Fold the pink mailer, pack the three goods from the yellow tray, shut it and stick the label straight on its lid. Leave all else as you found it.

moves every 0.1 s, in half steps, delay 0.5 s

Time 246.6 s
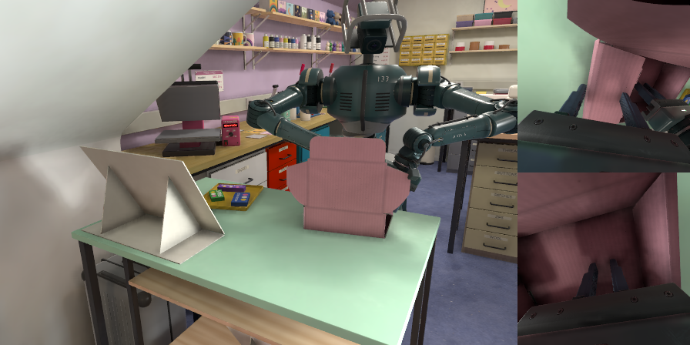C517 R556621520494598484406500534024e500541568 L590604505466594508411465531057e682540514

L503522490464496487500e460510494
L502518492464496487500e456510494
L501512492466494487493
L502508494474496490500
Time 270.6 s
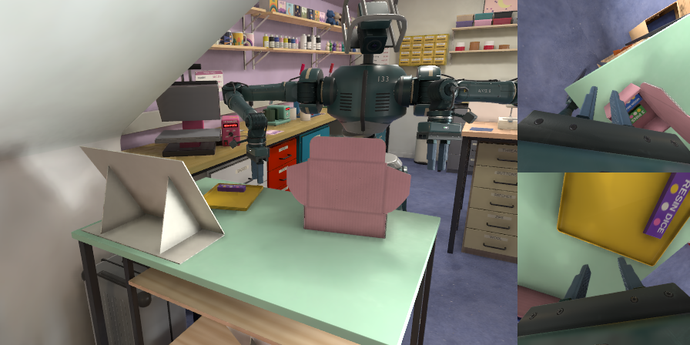C517 R497603571500600499467501594050e473528640 L623573495493598481404488474024e700524522

R461508544500536500500
R480504523500522500500
R493504508
hold
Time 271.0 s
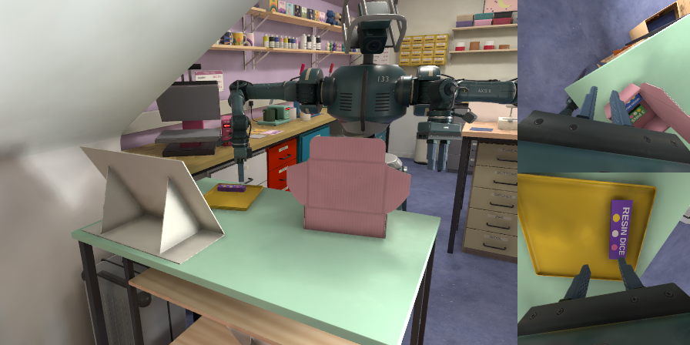C517 R479607591500600500499500600050e480527660 L623573495493598481404488474024e700524522

hold
R499524497
R495548494500502500500
R497548497
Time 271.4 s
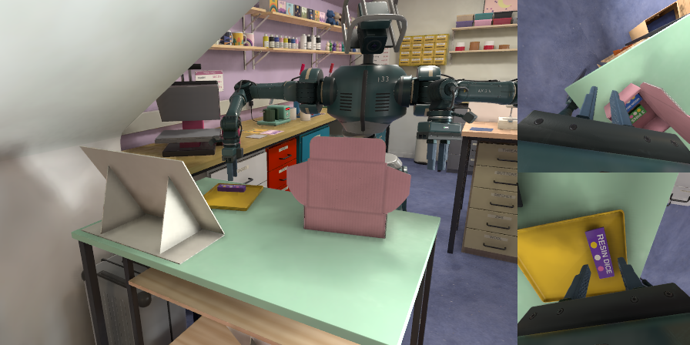C517 R472608600500600500521500598050e485527669 L623573495493598481404488474024e700525522

R498536499
R500526500
R500518500500500500496
R500508500
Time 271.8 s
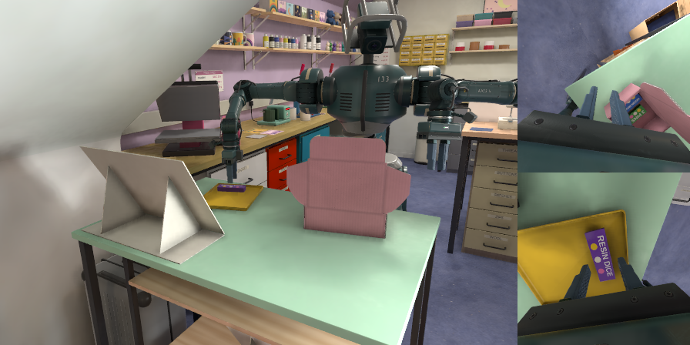C517 R472612599500600500521500598050e484527668 L623573495493598481404488474024e700525522

hold
R500500500500500500496
hold
R500500500500500500496
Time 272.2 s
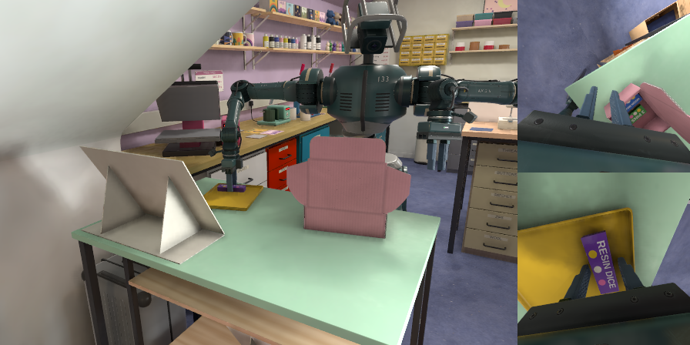C517 R471620599500600500522500598050e482527664 L623573495493598481404488474024e700525522

hold
R500500500500500500496
hold
R500500500500500500496
